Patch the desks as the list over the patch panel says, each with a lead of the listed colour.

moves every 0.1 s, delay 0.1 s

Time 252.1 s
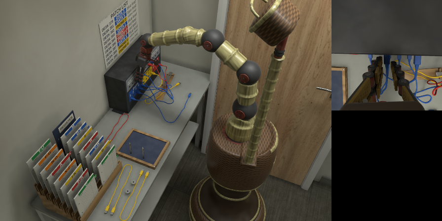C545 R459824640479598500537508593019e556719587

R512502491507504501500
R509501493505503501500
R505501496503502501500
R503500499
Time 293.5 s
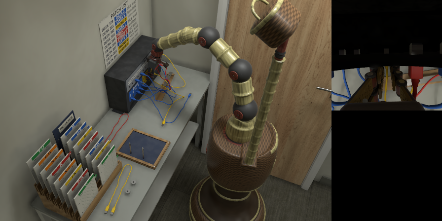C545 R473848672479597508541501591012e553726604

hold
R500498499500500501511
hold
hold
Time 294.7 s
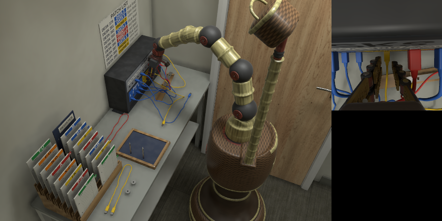C545 R475844671478597508541502591024e556723602

R517456491
R512452493
R506450495500499499500
R504454491500494499500
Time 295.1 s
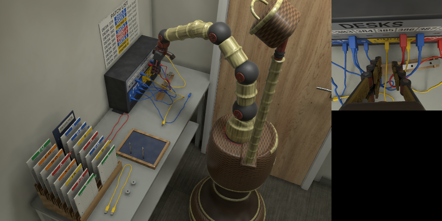C545 R481829668477597508541502591024e565714594

R505463482500487499500
R507476470500478499500
R509487459500470499500
R510496452500464499500
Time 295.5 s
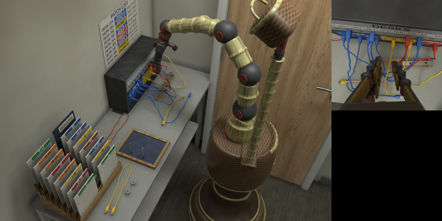C545 R484811660477597504522501597024e571708587

R510500449500462499500
R510501448500461499500
R510500448500460499500
R510500448500460499500
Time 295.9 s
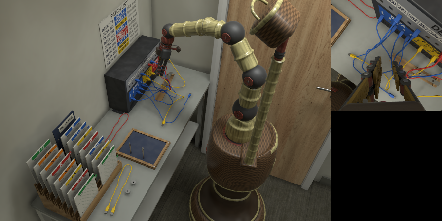C545 R488810639479598493467500594024e577704579

R510501448500461499500
R509504450500463499500
R508508454500465499500
R507518462500471499500
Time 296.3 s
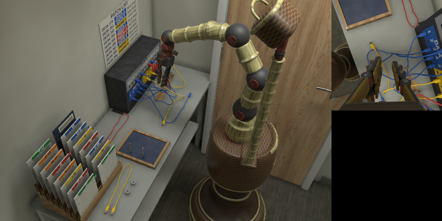C545 R492811617487598484421499561024e581703572

R505530473500479499500
R504540482499486500500
R503547488499491500500
R502548492500494500500
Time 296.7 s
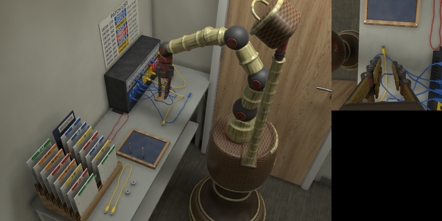C545 R495824604494598481405500530024e578705571

R502544493500495501500
R503535494500496501500
R503523496500497500500
R502511498
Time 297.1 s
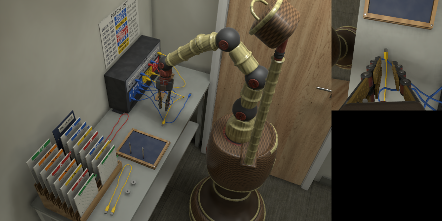C545 R495844601496598480402500522024e570710574

R500502499
R501499499
hold
hold
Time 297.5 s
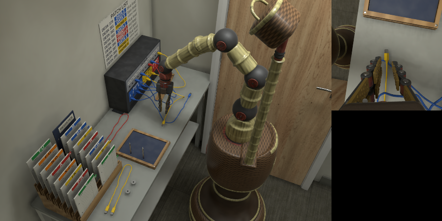C545 R495847600496598480402501521024e568711575

hold
hold
R501499501
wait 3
R499502501500499495500
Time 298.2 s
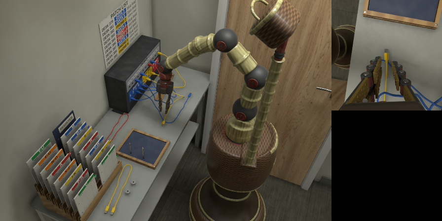C545 R495847600496598480402500521024e568711575

R497507501500498487500
R493516500501496477500
R492523500501496470500
R493527500500497471500
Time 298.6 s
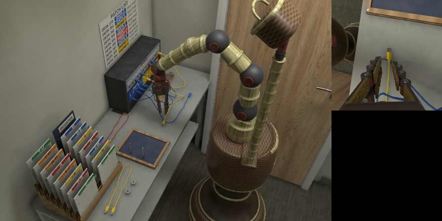C545 R494851601516597481403519518024e556716579

R497528500500498477500
R503526499501499487500
R506523499
R506517499500500500500
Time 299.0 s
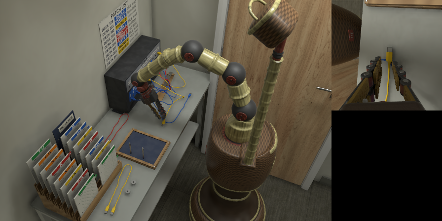C545 R492863601549586482415551515024e532733584

R504513499
R501508499
R501504499
R504503499
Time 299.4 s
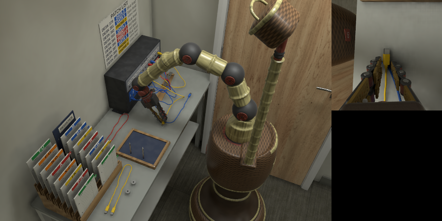C545 R493869600549586482415551515023e530736585

hold
hold
hold
hold
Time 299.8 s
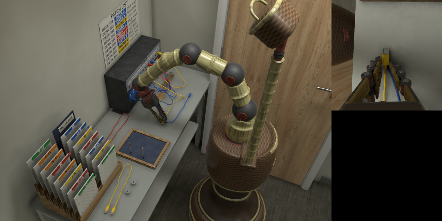C545 R493870600548586483415551515023e530736585

R505499499500503499500
R506497498500506499500
R505500498
R503503499499502500500
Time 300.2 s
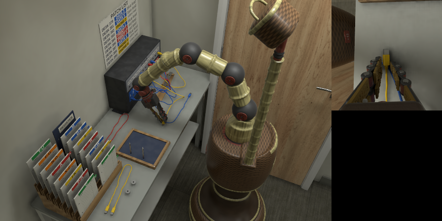C545 R493869600548586482416551518023e531736585

hold
hold
R504502499
hold
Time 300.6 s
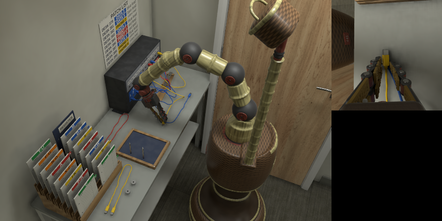C545 R493870600547586480416551520023e531736586

R504502499500500499476
hold
Re504512498
Re504511498
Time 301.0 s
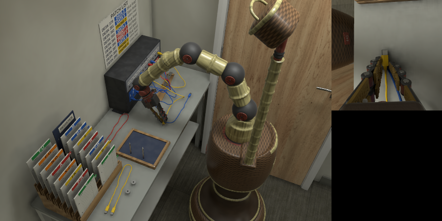C545 R493870600547586480416551520023e531736586

hold
hold
hold
hold
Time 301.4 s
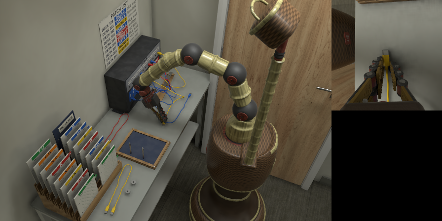C545 R494870600548586480416551520015e532737585

hold
hold
hold
hold
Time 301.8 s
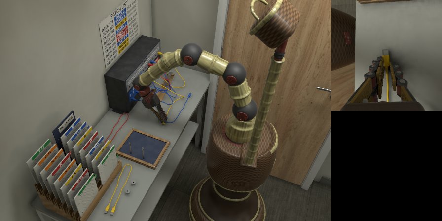C545 R494870600548585480417552519014e531738585

R501499499
R501495499501501502500
R502488499502501506500
R504480499503501510500
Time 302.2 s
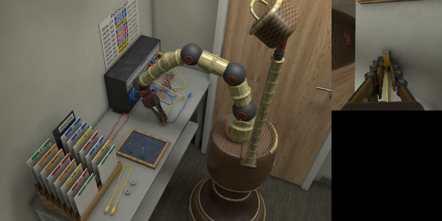C545 R494869600547586480416551520013e532737585

R505474499504501514500
R504475499504501516500
R503481500503500513500
R502488500502500509500
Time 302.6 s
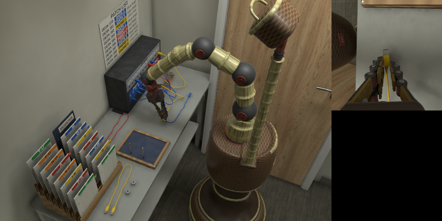C545 R495860600529594484408532524013e547724580

R500494500
R500497500501500501500
hold
hold
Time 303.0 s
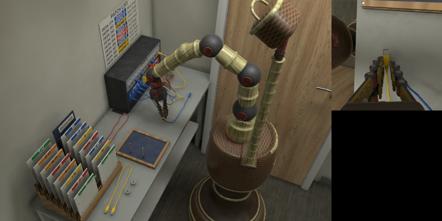C545 R495857600521597487406524525013e553720578

hold
hold
R506495498500504501500
R512489496500508501500
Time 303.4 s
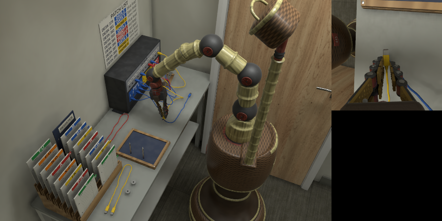C545 R496857600521597487406524525013e553720578

R521479494500515502500
R528471492501521503500
R530464496501525503500
R526459503501527502500
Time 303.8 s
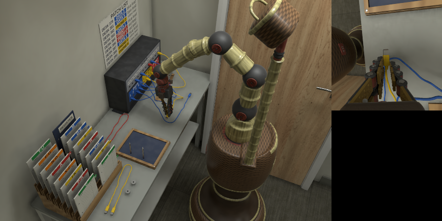C545 R503850597514598484413520545013e566713574

R518455512501528502500
R511453519502528502500
R506453524503529501500
R501456527503529501500
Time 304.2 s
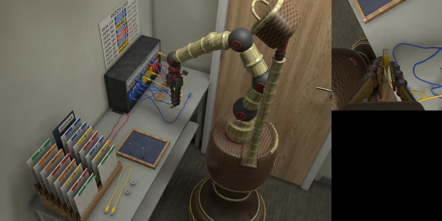C545 R512831601502599483438515577013e585705567

R493463531503528501500
R485471535503528501500
R477478538504528501500
R472483539505528501500
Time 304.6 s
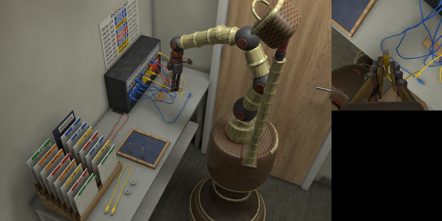C545 R509815615494599488476510597013e589702566

R468487537504526501500
R465491534504524502500
R461497531504521503500
R457502527504518503500
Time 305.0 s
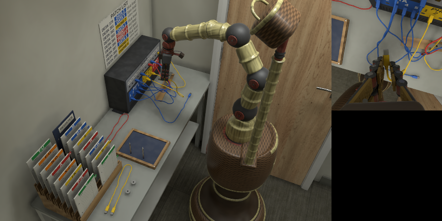C545 R495810631491600497516505599013e579703574

R457509524504514503500
R460516521503511502500
R465522516502507502500
R471524513502503502500
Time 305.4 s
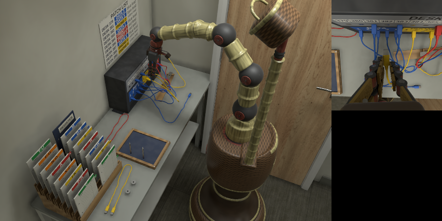C545 R476814642489599503538501592013e565709583

R481519508
R489512504501500501500
R496505500
R499500499
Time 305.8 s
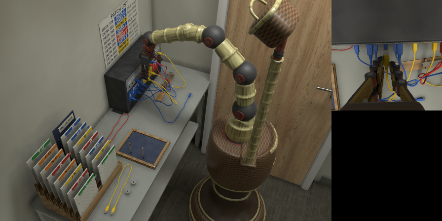C545 R466823647488599505541500591013e556715588

hold
hold
hold
hold
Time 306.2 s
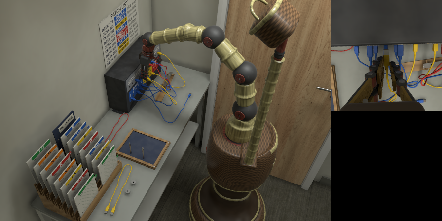C545 R466823647487599505541500591013e556715588

R501498498
hold
hold
hold
R499499497508502491500
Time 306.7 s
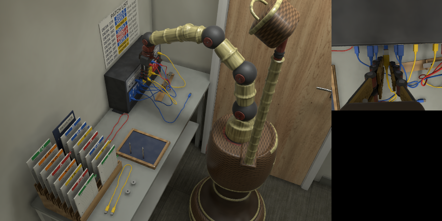C545 R466823647487599505541500591013e556715588

R496498496515503484500
R493498496512502488500
R495498499
hold
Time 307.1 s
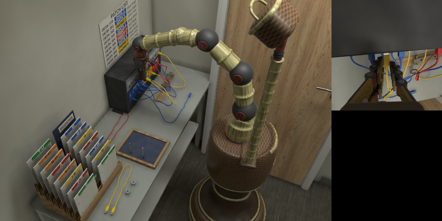C545 R464824646503598520542481589013e549717585

hold
hold
hold
hold
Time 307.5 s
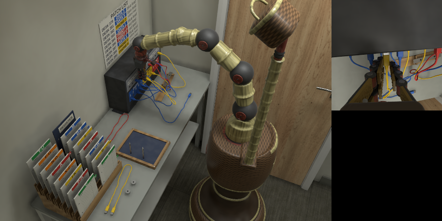C545 R464823646503598520542481589013e549717585

hold
R500497500
R499497500
R499498500
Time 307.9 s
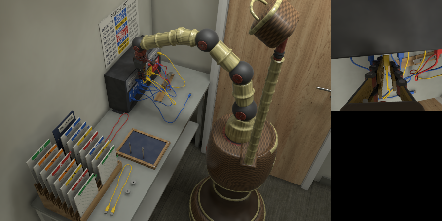C545 R464823646503598520542481589013e549717585

R499499500
R499498501501500500500
R499498501
R499498500
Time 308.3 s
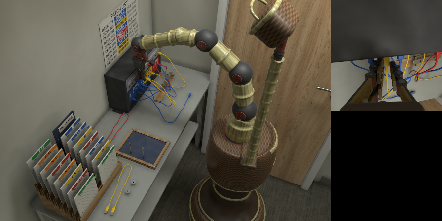C545 R463823647503598520542480589013e548718586

R499498500
R498498501
R498498501
Re496509502
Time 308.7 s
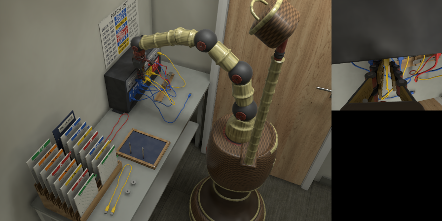C545 R462823647504598520542480589013e547719586

R498498501
hold
hold
R499498502495500504500
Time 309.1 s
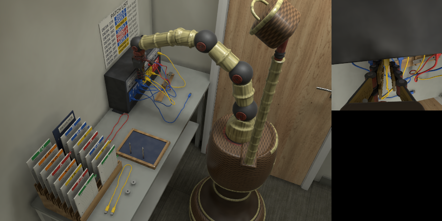C545 R462823647504598520542480589013e547719586

R499498503491500506500
R499498503
R498497502498500501500
R495497503
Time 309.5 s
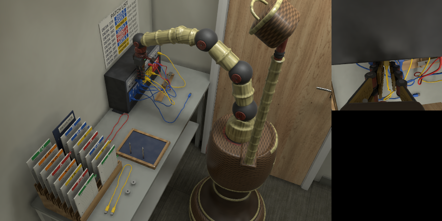C545 R462823648499599511542490590013e548719589

R493497504
R492497505
R491497505
hold
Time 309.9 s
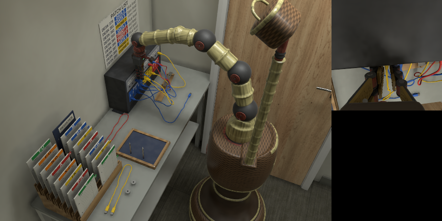C545 R460823648501599510542490590013e546721590

hold
R497497503
R499498501
R500498501
